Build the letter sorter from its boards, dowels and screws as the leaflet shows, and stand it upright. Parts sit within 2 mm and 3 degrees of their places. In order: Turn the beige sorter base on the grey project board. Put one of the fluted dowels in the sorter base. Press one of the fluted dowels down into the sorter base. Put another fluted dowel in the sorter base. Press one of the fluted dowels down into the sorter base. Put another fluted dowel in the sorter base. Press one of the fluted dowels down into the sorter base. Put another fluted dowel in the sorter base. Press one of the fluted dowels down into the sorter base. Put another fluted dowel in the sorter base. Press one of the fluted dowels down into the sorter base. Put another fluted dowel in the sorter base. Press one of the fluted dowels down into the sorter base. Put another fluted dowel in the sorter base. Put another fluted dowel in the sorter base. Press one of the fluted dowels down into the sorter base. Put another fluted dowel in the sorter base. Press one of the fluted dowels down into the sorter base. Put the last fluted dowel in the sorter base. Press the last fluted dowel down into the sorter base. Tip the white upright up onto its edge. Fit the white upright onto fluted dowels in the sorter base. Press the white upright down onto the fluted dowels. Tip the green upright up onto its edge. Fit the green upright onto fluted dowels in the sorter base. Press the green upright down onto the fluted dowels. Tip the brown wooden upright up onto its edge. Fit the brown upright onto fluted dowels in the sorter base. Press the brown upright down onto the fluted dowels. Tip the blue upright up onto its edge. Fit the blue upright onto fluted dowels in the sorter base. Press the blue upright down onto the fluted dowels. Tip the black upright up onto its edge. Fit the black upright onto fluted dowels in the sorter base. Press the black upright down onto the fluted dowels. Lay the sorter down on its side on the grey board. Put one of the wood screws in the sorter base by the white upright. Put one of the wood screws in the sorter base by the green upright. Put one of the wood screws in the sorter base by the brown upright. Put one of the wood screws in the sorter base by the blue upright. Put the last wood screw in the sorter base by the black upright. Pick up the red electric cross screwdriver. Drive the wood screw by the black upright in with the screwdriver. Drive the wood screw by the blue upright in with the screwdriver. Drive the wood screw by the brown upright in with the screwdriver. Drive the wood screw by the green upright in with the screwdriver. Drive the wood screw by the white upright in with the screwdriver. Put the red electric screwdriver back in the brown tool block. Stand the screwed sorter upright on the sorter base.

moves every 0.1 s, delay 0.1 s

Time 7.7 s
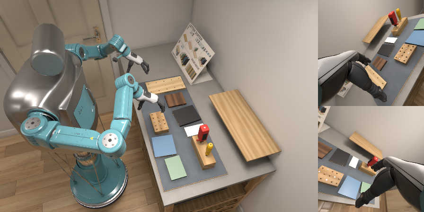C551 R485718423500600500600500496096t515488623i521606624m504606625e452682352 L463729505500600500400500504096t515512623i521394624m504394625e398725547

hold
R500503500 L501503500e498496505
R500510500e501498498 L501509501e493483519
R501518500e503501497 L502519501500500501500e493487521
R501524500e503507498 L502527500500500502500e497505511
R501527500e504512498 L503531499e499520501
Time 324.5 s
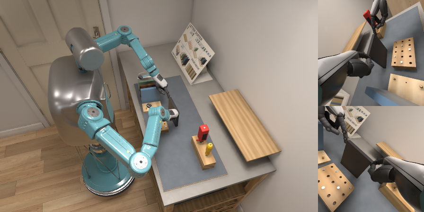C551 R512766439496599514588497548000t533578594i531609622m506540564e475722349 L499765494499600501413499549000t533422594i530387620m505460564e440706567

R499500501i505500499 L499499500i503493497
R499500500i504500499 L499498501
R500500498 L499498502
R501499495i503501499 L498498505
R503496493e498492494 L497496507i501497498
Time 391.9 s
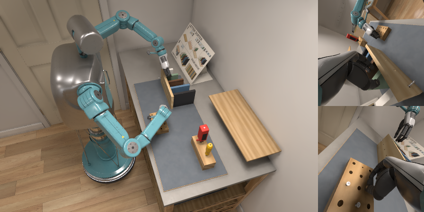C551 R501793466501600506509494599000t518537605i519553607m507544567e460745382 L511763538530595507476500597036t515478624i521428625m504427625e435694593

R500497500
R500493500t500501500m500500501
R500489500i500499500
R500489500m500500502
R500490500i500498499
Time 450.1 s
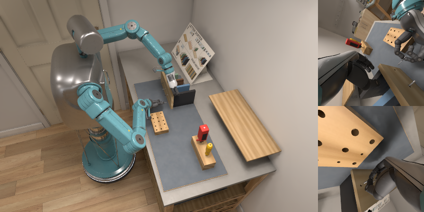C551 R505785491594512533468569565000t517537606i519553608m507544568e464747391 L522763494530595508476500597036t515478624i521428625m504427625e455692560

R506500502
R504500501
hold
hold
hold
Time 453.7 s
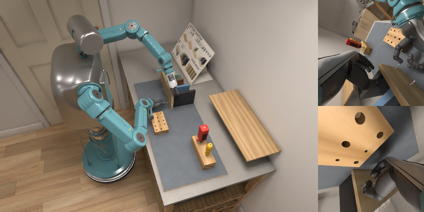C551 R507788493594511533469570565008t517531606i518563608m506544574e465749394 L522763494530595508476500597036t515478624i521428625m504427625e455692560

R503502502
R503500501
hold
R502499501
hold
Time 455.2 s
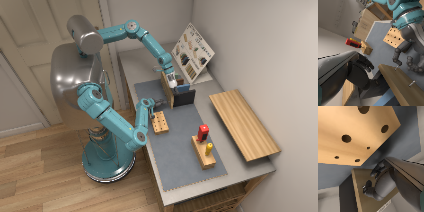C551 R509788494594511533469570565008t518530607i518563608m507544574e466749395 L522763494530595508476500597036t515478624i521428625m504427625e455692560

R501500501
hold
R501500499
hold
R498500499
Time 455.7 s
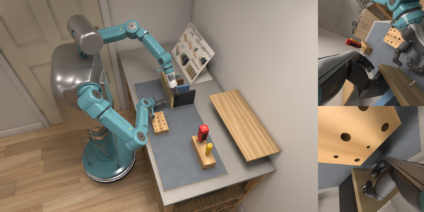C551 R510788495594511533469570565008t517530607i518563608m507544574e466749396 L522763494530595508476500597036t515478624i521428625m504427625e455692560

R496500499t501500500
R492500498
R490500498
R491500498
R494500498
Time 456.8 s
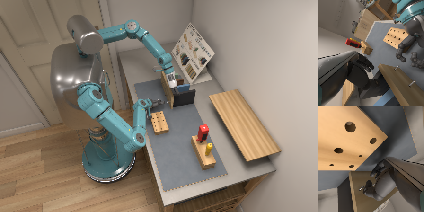C551 R505788494594511533469570565008t518530607i518563608m507544574e464750394 L522763494530595508476500597036t515478624i521428625m504427625e455692560

R500488500 L500487500
R500487500 L500486500
R501487500 L500487500
R500489500 L500490500
R500494500 L500494500
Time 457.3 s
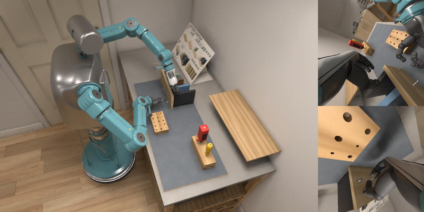C551 R505781493594511533469570565008t518530607i518563608m507544574e466748394 L522756494531595508476500597036t515478624i521428625m504427625e454689561

Le500497499
hold
hold
R500499500
B496499500
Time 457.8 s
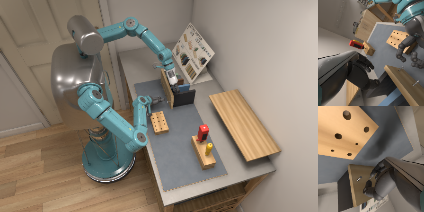C551 R505780493594511533469570565008t518530607i518563608m507544574e466747393 L522755494530595508476500597036t515478624i521428625m504427625e454688561

B484497500
B468494500
L496498498500500500500 B456492500
B452491500
L500500500 B457492500
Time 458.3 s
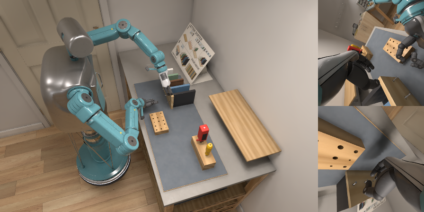C551 R491780487594511533469570565008t518530607i518563608m507544574e455747388 L508755487530595508476500597036t515478624i521428625m504427625e443688556

B469494500
B486497500
hold
hold
hold
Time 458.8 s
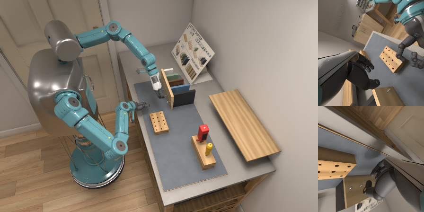C551 R481780482594511533469570565008t518530607i518563608m507544574e442747382 L498756483530595508476500597036t515478624i521428625m504427625e430688549

hold
hold
hold
hold
Rt500498502i499503504m500500502
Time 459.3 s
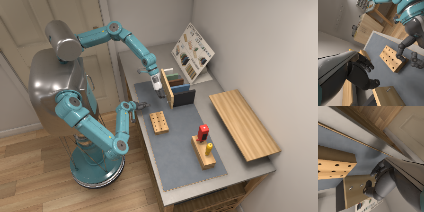C551 R481780482594511533469570565008t518530607i518563608m507544574e443747382 L498756483530595508476500597036t515478624i521428625m504427625e430688550

Rt500489512i498514514m499499516
Rt501476517i500530517m498516538
Rt500466513i502532510m498549545
Rt498469504i505525501m499560531
Rt497482499m500539512
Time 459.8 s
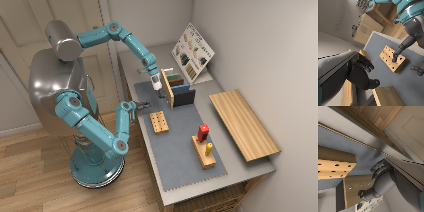C551 R481780482594511533469570565070t518500625i518597626m504574621e443747382 L498755483530595508476500597036t515478624i521428625m504427625e430688550

Rt497492499m500521501
Rm500508499
hold
hold
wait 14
R503494498501502501500t500506501i500496501m500498500 L497500506500499501500t500498500i500501500m500502500
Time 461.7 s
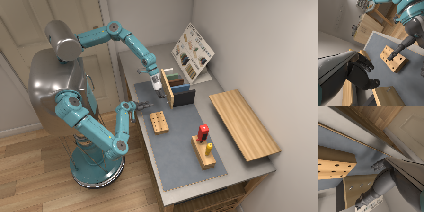C551 R481780482594511533469570565096t515488623i521605624m504606625e443747382 L498755483530595508476500597036t515478624i521428625m504427625e430688550

R508487495503504503500t500512501i500489501m500492500 L494500514499499502500t500497500m500501500
R514477492506508505500t500516501i500485501m500488500 L490501525498498504500t501491499i500506499m500503499
R518469490508510506500t500514500i500487500m500488500 L487502534498496506500t500499500i500501500m500501500
R522463488509512507500t500506500i500495500m500488500 L484502541498495507500t501493499i500505499m500504499e484499534
R524460486509513508500t500504500i500495500m500495500 L482502545497495508500t500503500i500499500m500501500e482500535
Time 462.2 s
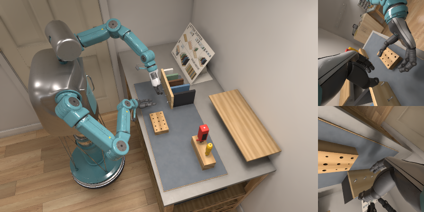C551 R486771479596515524472562573073t515504624i521590625m504594625e444744380 L494756492525597507473500596027t515473624i521431625m504430625e427688558

R525459486509514509500m500495500 L481502546497495508500e479503536
R525459486510514509500t500505500i500498500m499500500 L481502546497495508500t499504501i500498501e479504533
R525459486510514508500t500506500i500498500m500499500 L481502546497496508500e477504531
R525460485510514508500t500501500i500499500 L482502546497496508500
R525460486510514508500t500498500i501500500m500498500 L483502543498495508500
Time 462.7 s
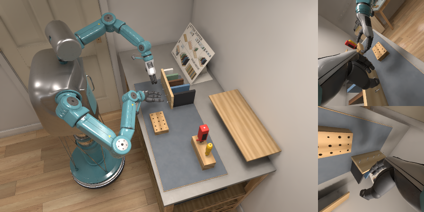C551 R499750470596528504483545588061t515511624i521585625m504588625e449735379 L484757516511599503464501593030t515475624i521430625m504431625e416689577

R525463486510514508500i500501500 L484503538498495507500
R526469486509513508500m500498500 L489501528499497505500
R527477486509513508500 L493501519499498503500
R528487486510514508500 L497501509500499502500
R528494486510514508500 L499500503
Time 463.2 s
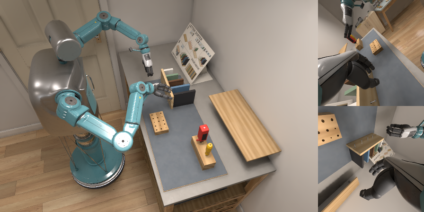C551 R513733462590543487501527596061t515509624i521585625m504586625e454727380 L476758534501600500458500591030t515475624i521430626m504431625e406692587

R528498485510513508500
R528498485510513508500 L500500500
R528499486510514508500
R526499486509514508500
R523498484509513508500
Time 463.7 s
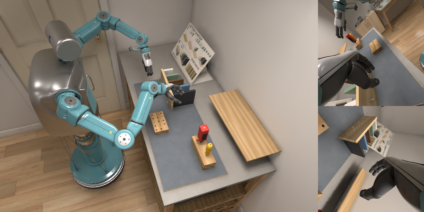C551 R527732454577559476522510597061t515509624i521585625m504585625e456726384 L476758535500600500458500591030t515475624i521430626m504431625e406692587

R519498482510513508500
R514499481510513508500
R512499481510514508500
R511498480510514508500
R511499480509513508500
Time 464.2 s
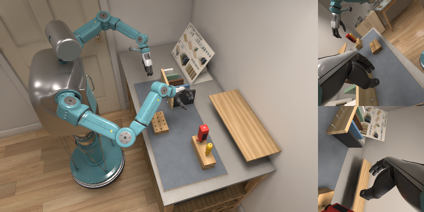C551 R536732444560575471545499589061t515509624i521585625m504585625e457724386 L476758535500600500458500591030t515475624i521430626m504431625e406692587

R511499480509513508500
R512500480509514508500
R513501481510514508500
R513502481510513508500
R513502480510513508500
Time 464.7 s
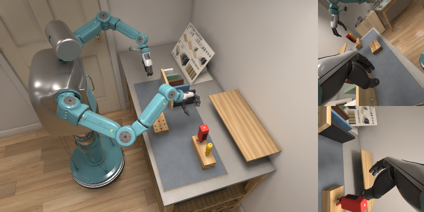C551 R541733434540588473566492574061t515509624i521585625m504585625e458722387 L476758535500600500458500591030t515475624i521430626m504431625e406692587

R514503480509514508500
R515503480509514508500
R515503480509513508500
R514503480510513508500
R514503480510513508500
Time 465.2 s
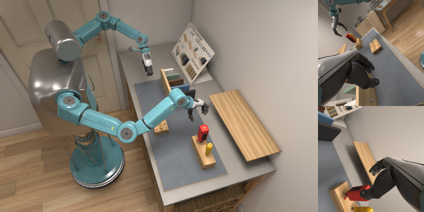C551 R548734424520596482584493554061t515509624i521585625m504585625e460718390 L476758535500600500458500591030t515475624i521430626m504431625e406692587

R514504480509514508500
R513505480509513508500
R511506483508511506500
R509508487506509504500
R506508492503505503500
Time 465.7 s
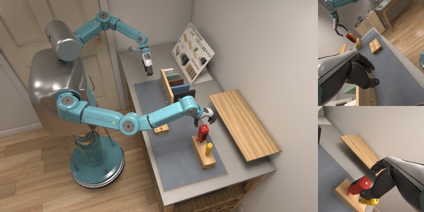C551 R554737414503600497594498533061t515509624i521585625m504585625e463710396 L476758535500600500458500591030t515475624i521430626m504431625e406692587

R503507496501502501500
R501504499500501500500
hold
hold
hold
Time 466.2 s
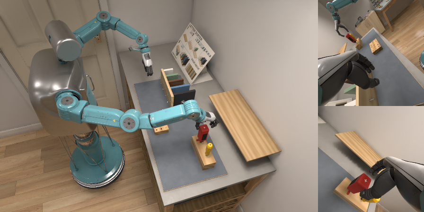C551 R556740412500600500596500528061t515509624i521585625m504585625e464708398 L476758535500600500458500591030t515475624i521430626m504431625e406692587

R500504501
R501508501
R501514501
R501518501
R501521500
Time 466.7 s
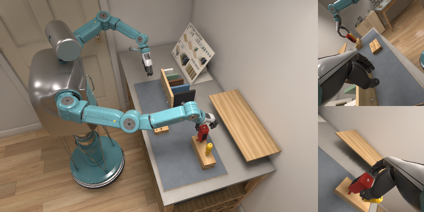C551 R556744412500600500596500528061t515509624i521585625m504585625e464710398 L476758535500600500458500591030t515475624i521430626m504431625e406692587

R500524500
R500524500
R500524500
R500523500
R500521500
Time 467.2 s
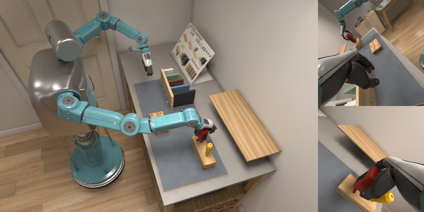C551 R556757412500600500596500528061t515509624i521585625m504585625e463716398 L476758535500600500458500591030t515475624i521430626m504431625e406692587

R500516500
R500510500
R500507500
R500505500
hold
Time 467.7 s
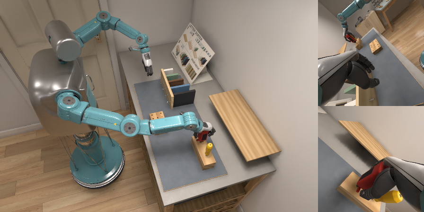C551 R556762412501600500596499528061t515509624i521585625m504585625e462719399 L476758535500600500458500591030t515475624i521430626m504431625e406692587

Rt500499500
Rt501500500i500497500m500497500
Rt500501500i500492500m500492500
Rt500501500i500488500m500488500
Ri500488500m500488500
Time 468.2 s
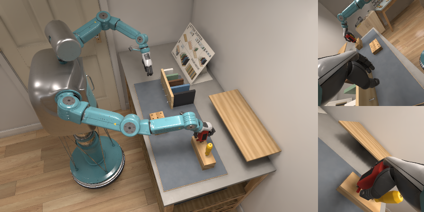C551 R556762413501600500596499528056t515509624i521580625m504580625e462719399 L476758535500600500458500591030t515475624i521430626m504431625e406692587

Rt500503500i500501500m500501500
Rt500510500i500500499m500503500
Rt501517499i500494499m500499499
Rt501519497i500490498m500496498
Rt501512498
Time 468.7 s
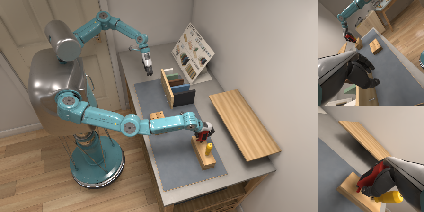C551 R556762413501600500596499528039t516520624i521574625m504575625e462719399 L476758535500600500458500591030t515475624i521430626m504431625e406692587

Rt501515497i500484497m500491499
hold
hold
hold
Ri499486497
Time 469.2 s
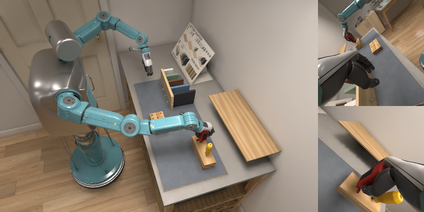C551 R557762413501600500596499528037t516521624i521573625m504573625e462719399 L476758535500600500458500591030t515475624i521430626m504431625e406692587

hold
hold
hold
R498494499
R499484499t502529491i500477493m501489496
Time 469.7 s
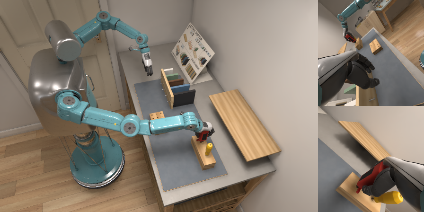C551 R556762413501600501596499528037t516521624i521573625m504573625e462719399 L476758535500600500458500591030t515475624i521430626m504431625e406692587

R500475499t504545481i499466487m501483494
R499473500t505547478i499465485m501482493
R499472501t505549476i496463484m500479492
R500473501500500500500t506549476
R500473501t506547478i498464485m500480493
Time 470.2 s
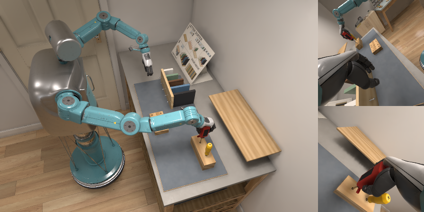C551 R556750413501600500596499528035t515522624i521572625m505572625e463714398 L476758535500600500458500591030t515475624i521430626m504431625e406692587

R500476501t505543482i499468488m500482494
R500485501t504538486i498472491m500484495
R500494500t504533489i495476492m499485495
Rt504527492i494480494m499487496
Rt503522495i497483495m500489497
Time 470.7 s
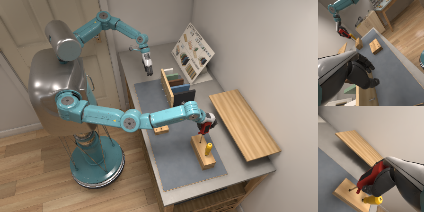C551 R556743413501600500596499528036t515521624i522571626m504572626e464709399 L476758535500600500458500591030t515475624i521430626m504431625e406692587

Rt503520495i498484495m500491497
R498498502499499498500t502522495i499482495m500491497
R496498505498497497500t503529491i499478493m500489496
R491498509496494496500t504540485i499471490m501485495e494517484
R486496515493491493500t505545481i499467487m501483494e492520479 Le501497499
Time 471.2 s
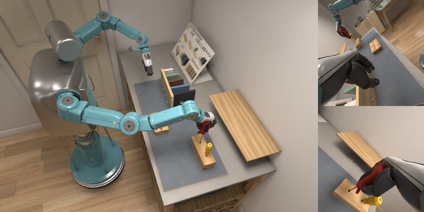C551 R556742414504600498595497531036t516521624i520571625m504572625e463712397 L476758535500600500458500591030t515475624i521430626m504431625e406692587

R482496519491490492500t505548478i500465485m501482493
R480495521491489491500t505547479i498466486
R480495522491488490500t504543482i497470488m500483494
R480495522490487490500t504538486i500473491m501485495
R480495521490487490500t503533489i501476492m501487495 L501500499500499500500
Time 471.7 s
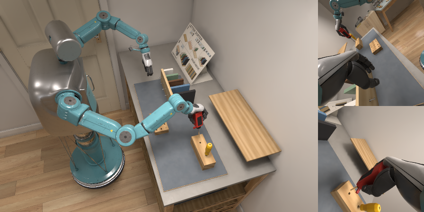C551 R547741424522596484586489550035t516521624i520571625m504571626e458723387 L476758535500600500458500591030t515475624i521430626m504431625e406692587

R479495521490487491500t502529491i500479493m501489496 L504500497500496500500
R479496521490488491500t501526493i500481495m500490497 L507500493500492499500
R480497521490488490500t500524494i499482495m500491497 L511501489499489499500
R481497521490487490500t500523494 L514502486499486499500
R482499521490487491500t501526493i499480494m500490497 L516502485500483499500
